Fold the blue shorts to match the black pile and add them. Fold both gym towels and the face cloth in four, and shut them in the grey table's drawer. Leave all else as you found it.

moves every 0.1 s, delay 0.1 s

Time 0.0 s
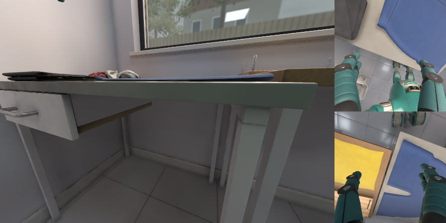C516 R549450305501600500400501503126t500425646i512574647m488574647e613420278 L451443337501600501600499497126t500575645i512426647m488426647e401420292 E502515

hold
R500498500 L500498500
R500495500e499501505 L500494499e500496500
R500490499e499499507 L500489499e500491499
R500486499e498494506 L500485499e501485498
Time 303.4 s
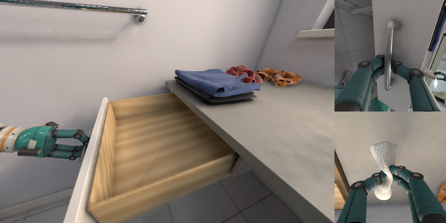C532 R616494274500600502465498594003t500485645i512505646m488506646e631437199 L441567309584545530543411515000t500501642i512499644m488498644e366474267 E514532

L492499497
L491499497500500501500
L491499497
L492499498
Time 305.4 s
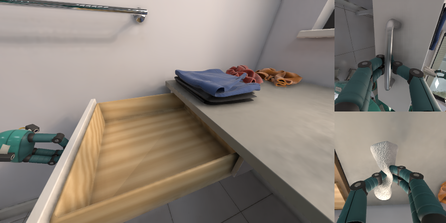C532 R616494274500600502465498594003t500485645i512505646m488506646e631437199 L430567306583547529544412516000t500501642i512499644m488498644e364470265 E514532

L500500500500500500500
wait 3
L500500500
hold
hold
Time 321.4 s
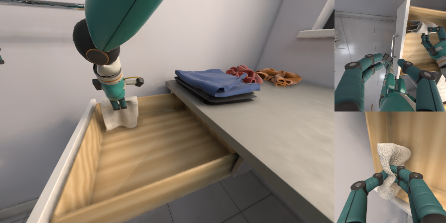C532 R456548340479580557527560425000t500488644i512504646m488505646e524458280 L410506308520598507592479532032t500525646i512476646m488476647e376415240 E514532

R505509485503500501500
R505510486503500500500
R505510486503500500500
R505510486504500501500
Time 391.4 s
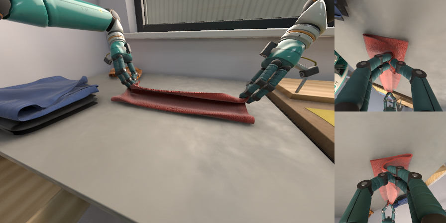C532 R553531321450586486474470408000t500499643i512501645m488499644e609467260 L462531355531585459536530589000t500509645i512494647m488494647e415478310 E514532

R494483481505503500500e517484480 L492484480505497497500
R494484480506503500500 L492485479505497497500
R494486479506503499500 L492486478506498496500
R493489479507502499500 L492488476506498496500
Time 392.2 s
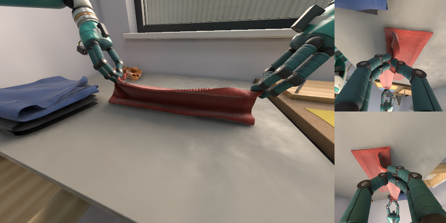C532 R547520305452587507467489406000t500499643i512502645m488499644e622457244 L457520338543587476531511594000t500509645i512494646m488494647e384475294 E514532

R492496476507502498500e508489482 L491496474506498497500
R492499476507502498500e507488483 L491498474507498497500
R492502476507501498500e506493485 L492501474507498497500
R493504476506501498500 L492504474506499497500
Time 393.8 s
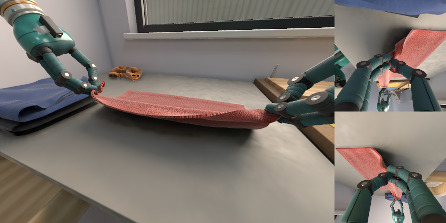C532 R540521285458586528462511408000t500499643i512502645m488499644e627454231 L450522316551586497525489596000t500509645i512494646m488494647e365456269 E514532

hold
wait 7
R501499501499501501500 L500499501499499500500
R501498503498502502500 L500498503497498501500
R501497506496504502500 L501497506495496501500
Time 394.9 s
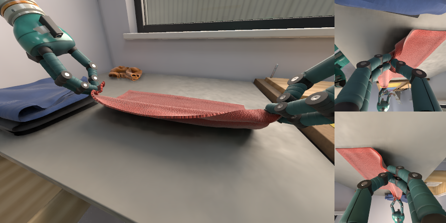C532 R540521285458586527461510408000t500499643i512502645m488499644e627453231 L450521316551586496525489596000t500509645i512494646m488494647e365456270 E514532

R502497508494505503500 L502497508493495501500
R502496509492506504500 L503496509491494502500
R502495510491507505500 L504495510490493503500
R503496511491508504500 L504496511490492503500
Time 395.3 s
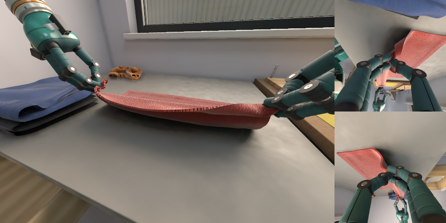C532 R540520288455587523455500411000t500499643i512502645m488499644e627453232 L451520319550586491518500598000t500509645i512494646m488494647e367462274 E514532

R504498511491509504500 L504497511491491503500
R503499510490509504500 L503498511491491503500
R504499510490509503500 L503499511491491504500
R504500511490509503500 L504500511491492504500
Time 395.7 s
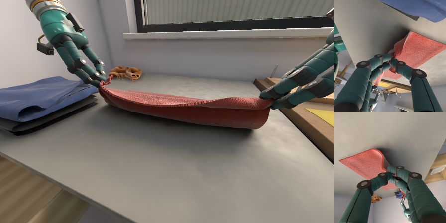C532 R541519292453586516445485418000t500499643i512502645m488499644e626454235 L452519323548586484506515599000t500509645i512494646m488494647e371467280 E514532

R504501511490509503500 L504500511491491504500
R504501510490509502500 L503501510491491504500
R504501510491509502500e496498508 L503501510491491504500
R504501510491509502500 L503501511491491505500
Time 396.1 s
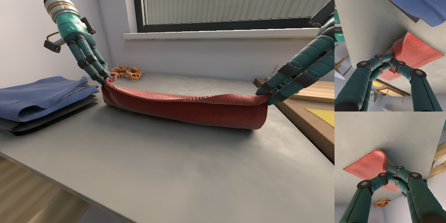C532 R543519296451587510435471429000t500499643i512502645m488499644e624455238 L454519328545587478492528596000t500509645i512494646m488494647e376470286 E514532

R504501511491509502500 L503501511492491505500
R505502511490510501500 L503502512492490505500
R505502511491510500500 L503502512493490505500
R505502511491510500500 L503502512493490505500
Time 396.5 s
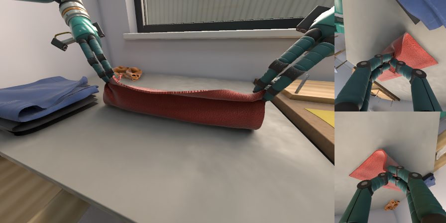C532 R545520301450586505427461444000t500499643i512502645m488499644e622455242 L455519332542586473477539589000t500509645i512494646m488494647e381472291 E514532

R504503511491510500500 L504503512494489505500
R505504511492511500500 L504504512494489505500
R505505511492511500500 L504505512494490505500
R505507512492511500500 L503507512494489505500
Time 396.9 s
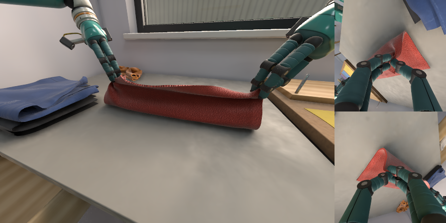C532 R547521306450587501420455461000t500499643i512502646m488499644e620456246 L457521338540587471461545580000t500509645i512494646m488494647e387473296 E514532

R505508512492511500500 L503508513494489505500
R505509512493511500500 L503508514494489505500
R506509513494511500500 L504509514495489505500
R506510514494512499500 L504511514496488504500
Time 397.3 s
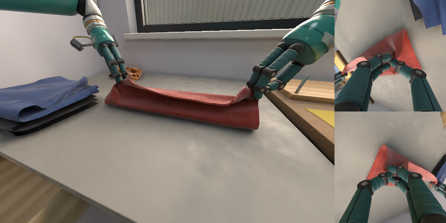C532 R549524311450587499415451480000t500499643i512502646m488498644e618458249 L458524343539587469446549568000t500508645i512494646m488494647e393475300 E514532

R507512514494512499500e494502509 L504511515496488504500
R507513515495511498500 L503512515497489505500
R506512514496510498500 L504513514498490505500
R506511512496509498500 L503511513499491504500
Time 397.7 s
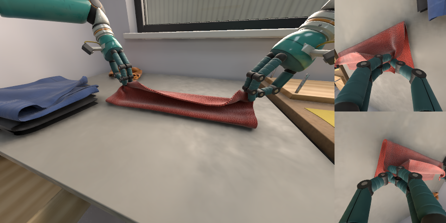C532 R551529317451587500413451498000t500499643i512502646m488498644e615460253 L460529349538587470432549555000t500508645i512494646m488494647e398477303 E514532

R505511510497507498500 L502511511499493503500
R504508507498505498500 L502508508500495502500
R503506505499504499500 L501505505500496502500
L500502503
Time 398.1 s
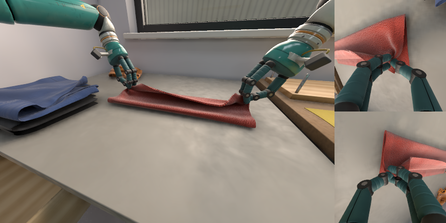C532 R553533321454589501412454510000t500499643i512502646m488498644e613462256 L462533354537588472425546546000t500508645i512494646m488494647e403478305 E514532

hold
hold
hold
hold
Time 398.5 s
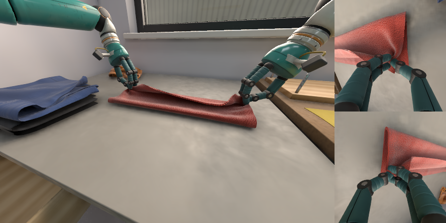C532 R554534322454589501412454512000t500499643i512503646m488498644e613462256 L462534355537589473423546545000t500508645i512494646m488494647e403478305 E514532

hold
hold
hold
hold
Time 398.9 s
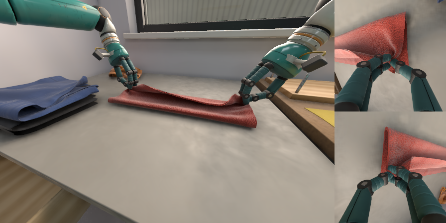C532 R554534322454589502412454512000t500499643i512503646m488498644e613462256 L462534355537589473423546545000t500508645i512494646m488494647e403478305 E514532

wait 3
Rt500521485i500479488m500486491 Lt500473482i500521488m500522487
Rt500507494i500493495m500499497 Lt500486491i500508494m500509493
R501500501t500487501i500511500m500515502 L500500501t500505498i500492499m500493498
Rt500479503i500518501m500519503 Lt500514501i500485501m500486500
R500500500t500476504i500521502m500519503 Lt500516502i500485501m500485501
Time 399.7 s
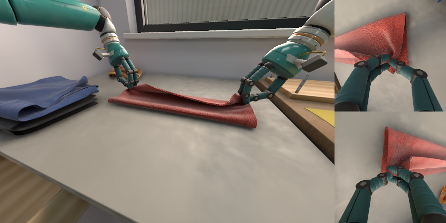C532 R554534322454589502412454512000t500497641i512505644m488504643e613462256 L462534355537589473423546545002t500509643i512490646m488491645e403478305 E514532

Rt500478503i500518501m500515502 Li500489501
Rt500493501i500507501m500507501 Lt500504500i500496500m500495500
Rt500500501i500501500 Lm500499500
Rt500504500i500497500 L500500500t500499500m500501500
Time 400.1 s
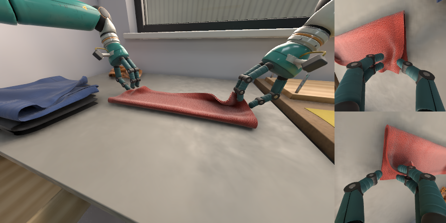C532 R554534322454589502412454512031t500474645i512524647m488521647e613462256 L462534355537589473423545545028t500523645i512478647m488478646e403478305 E514532

R500500501 L500500501
R501500501
R501500501 L500500502
R501500501
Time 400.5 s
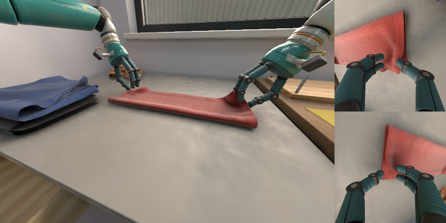C532 R554534322454589501412454512027t500477646i512522647m488521647e613462257 L461534355537589473423546545027t500522646i512479647m488479647e404478305 E514532

R501500501 L500500501
R501500501
hold
hold
R504500499 L496500502
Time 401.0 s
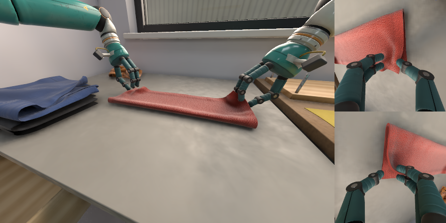C532 R555534323454589501412454512027t500477645i512521647m488521647e613462257 L461534356537589473423546545027t500522646i512479647m488479647e404478306 E514532

R508500498 L492500504
R513498497 L488498506
R515496496 L486496506
R509489495501501497500 L490489501503498501500
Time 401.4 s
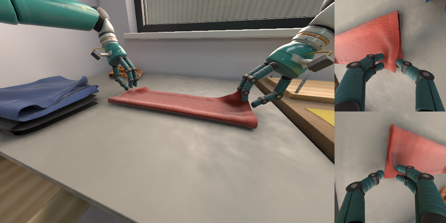C532 R558534322454589502412454512027t500477645i512521647m488521647e614462255 L458534357537589473423546545027t500522646i512479647m488479647e404478306 E514532

R501482493503503494500e506480491 L495482496506496502500
R493477492504505492500e504473492 L499478491508495504500
R489478492504506491500 L503479486508494505500
R484480492503506491500 L508482483508494505500
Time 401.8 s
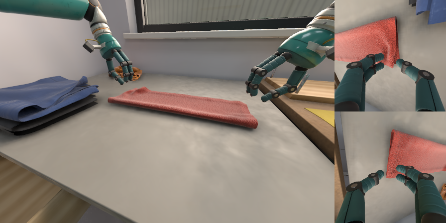C532 R559527319461592507409460514027t500477645i512521647m488521647e616455251 L456527356535592482420540545027t500522646i512479647m488479647e397474303 E514532

R480483492503505492500 L511484482508494504500
R477487493502504493500 L514487481507495504500
R476490495502504494500 L515490482505496504500
R478493496501504495500 L515493484503497503500
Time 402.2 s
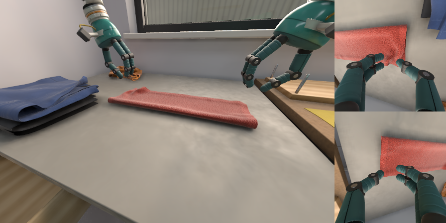C532 R551520316473595514406471519027t500477645i512521647m488521647e614447253 L460520349530595495414529541027t500522646i512479647m488479647e389468299 E514532

R481496497500503496500 L513496487502498502500
R485498498 L510498490501498501500
R489499498500501499500 L507499492501499501500
L504500496
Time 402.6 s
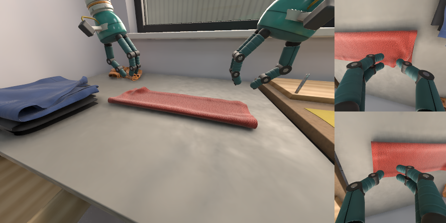C532 R543518315480597516406477523027t500477645i512521647m488521647e610445257 L465518343526596500411524539027t500522646i512479647m488479647e389467299 E514532

R498500500 L502500499500500500500
hold
hold
R503498498500501500500 L505500499t500504500i500496500m500496500
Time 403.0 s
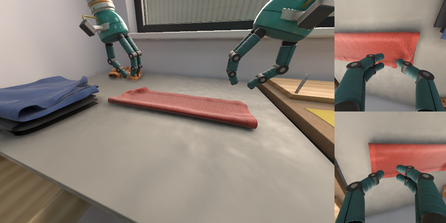C532 R542518315480597516406477524027t500477645i512521647m488521647e609445258 L466518342526597501411524539027t500522646i512479647m488479647e390467299 E514532

R507495495500503500500e504492493 L511501497500500501500t500513500i500488500m500487500
R510492493499504500500e506490490 L518502495500499503500t500514500i500486500m500485500
R513491491499506500500e508493488 L523502494500499504500t500511500
R516489489499509500500 L529504493499499505500m500494500
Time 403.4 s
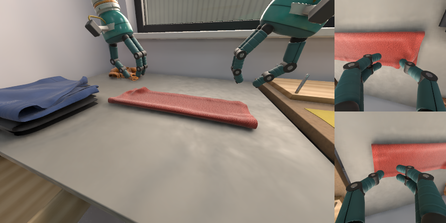C531 R549516315481597516407477528027t500477645i512521647m488521647e615443256 L476519343524597501411522539045t500532646i512470647m488470647e398468304 E514532

R518486486499510499500 L533505492499499505500
R519483485499512499500 L535505492500499505500
R518484485499513499500 L534507492500499505500
R516483486499514499500 L532508492499498506500
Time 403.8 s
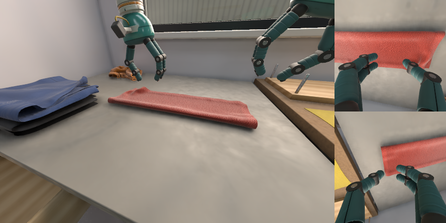C532 R552510308484597518411478541027t500477645i512521647m488521647e616439248 L484520337517599500408516537055t500537646i512465647m488464647e406470307 E514532

R514483486499515499500 L529508493499499506500
R511485487499515499500 L525509494500499505500
R509486489500515499500 L523509494500499505500
R507486490500514498500 L520509495500499504500
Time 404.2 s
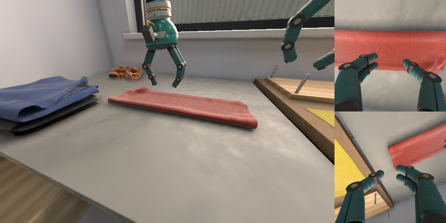C532 R558503302490598520422480560027t500477645i512521647m488521647e619435240 L497524334508600499407508535055t500537646i512464647m488464647e420472312 E514532

R507486490500514498500 L516510496500499504500
R506486490500514497500e499489493 L511512497
R505485490501514497500e499489493 L507514498500500501500
R504485490500513497500e498490495 L503516499500500501500
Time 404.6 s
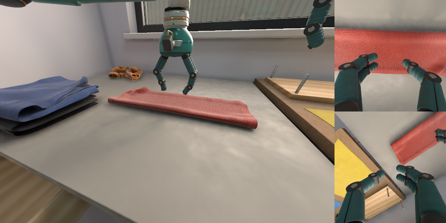C532 R562497297498598522436482575027t500477645i512521647m488521647e619431236 L504528332503600499406503534055t500537646i512464647m488464647e429474313 E514532

R504486491500511497500 L501515500
R503490494500508497500 L500514500
R502493496500505498500 L500510500
R501496497499503499500 L500506500
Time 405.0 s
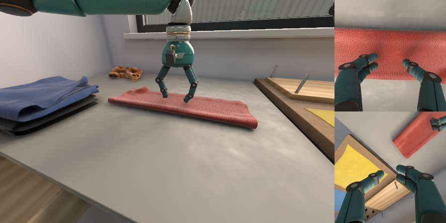C532 R563491294506597522449484584027t500477645i512521647m488521647e619428234 L504535332502600499406502534055t500537646i512464647m488464647e431477313 E514532

hold
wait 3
L500500500
L500501500
L500503500
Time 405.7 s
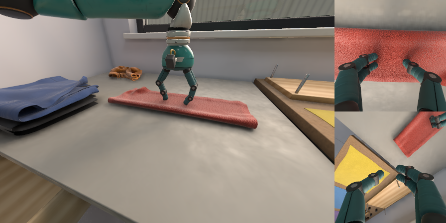C532 R564490293507597521451485586027t500477645i512521647m488521647e619427234 L504536332502600499406502534055t500537646i512464647m488464647e431477312 E514532

L500504500
L500503500
L500503500
L500504500
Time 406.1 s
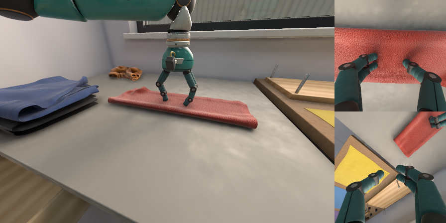C532 R564490293507597521451485586027t500477645i512521647m488521647e619427234 L504537332502600499406502534055t500537646i512464647m488464647e431478312 E514532

hold
L500503500t500501500i500499500
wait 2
Lm500499500
Lt500495500i500504501m500505500
hold
Li500505500
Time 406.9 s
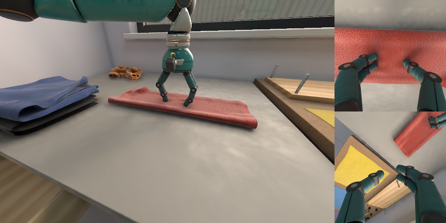C532 R564490293507597521451485586027t500477645i512521647m488521647e619427235 L505538332502600499406502534055t500537646i512465646m488465647e431478312 E514532

Lt500495500i500505500m500505500
Lt500495500i500506500m500505500
L499504500t500495500m500505500
Lt500495500i500505500m500505500
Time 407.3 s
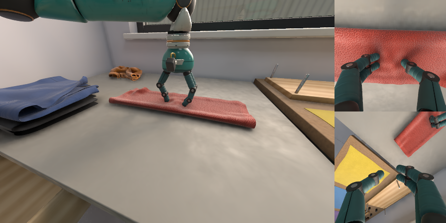C532 R564490293507597521451485586027t500477645i512521647m488521647e619427235 L505538332502600499406502534046t500532646i512469647m488469647e431478312 E514532

L499503500t500495500i500505500m500505500
Lt500495500i500505500m500505500
Lt500495500i500505500m500505500
Lt500495500i500505500m500505500
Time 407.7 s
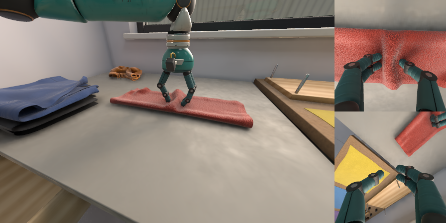C532 R564490293507597521451485586027t500477645i512521647m488521647e619427235 L505538332502600499406502534037t500527646i512474647m488474647e431478312 E514532

Lt500495500i500505500m500505500
Lt500495500i500505500m500505500
Lt500494500i500505500m500505500
Lt500494500i500505500m500505500
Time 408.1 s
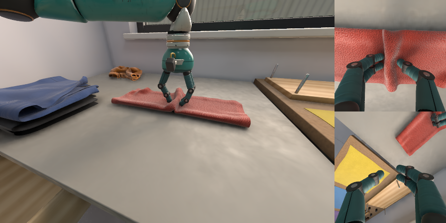C532 R564490293507597521451485586027t500477645i512521647m488521647e619427235 L505538332502600499406502534028t500523646i512479647m488478647e431478312 E514532

Lt500494500i500505500m500505500
Lt500494500i500505500m500505500
Lt500494500i500505500m500505500
Lt500494500i500506500m500505500
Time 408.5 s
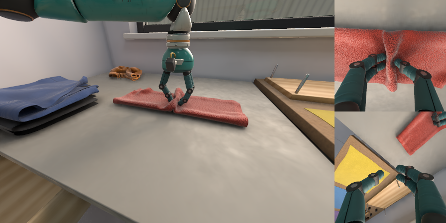C532 R564490293507597521451485586027t500477645i512521647m488521647e619427235 L505538332502600499406502534018t500517646i512483647m488483647e431478312 E514532

Lt500494500i500506500m500506500
Lt500496499i500506499m500506499
Lt500499499i500507499m500507499
Li500507499m500507499
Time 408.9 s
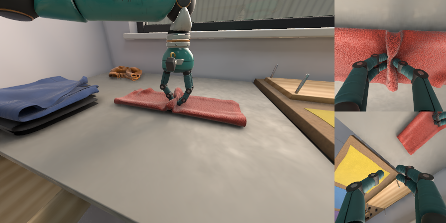C532 R564490293507597521451485586027t500477645i512521647m488521647e619427235 L505538332502600499406502534011t500515646i512488647m488487647e431478312 E514532

hold
Li500507499m500507499
Li500502499m500507499
Lt500497499i500503499m500503499
Lt500484493i500512494m500512494
L499503500t500473486i500521490m500521489
L499503500t500466480i500527486m500526486
L499503500t500468481i500525487
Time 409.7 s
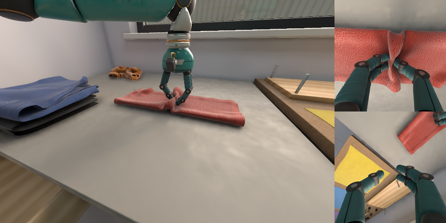C532 R564490293507597521451485586027t500477645i512521647m488521647e619427235 L505538332502600499406502534006t500514645i512492646m488491647e431478312 E514532

hold
L499503500
L499504500
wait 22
L499499500
L499493500
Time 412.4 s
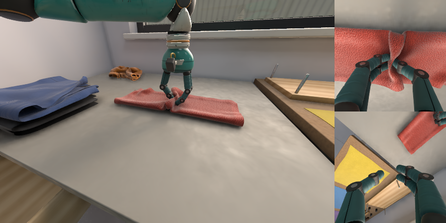C532 R564490293507597521451485586027t500477645i512521647m488521647e619427235 L505538332502600499406502534003t500512645i512493646m488491646e431478312 E514532

L500486500
L500478500
L500472500
L500468500
